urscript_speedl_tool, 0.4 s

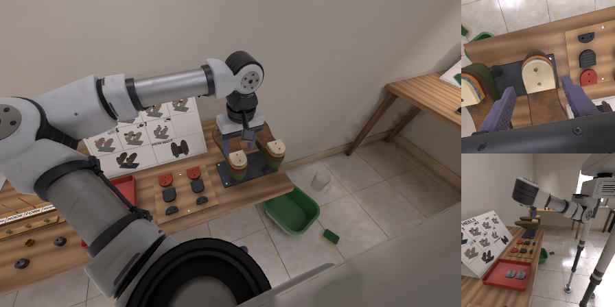R 24 393 351, -1 100 0, -94 -1 -35, 64. Base. Camera 608, 0 76 65, 100 0 0

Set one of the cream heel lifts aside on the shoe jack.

speedl(in_tool([0.004, 0.001, 0.063, 0.00, 0.00, 0.00]), a=5)
rq_move(106)
set_base([0.000, 0.000, 0.000])
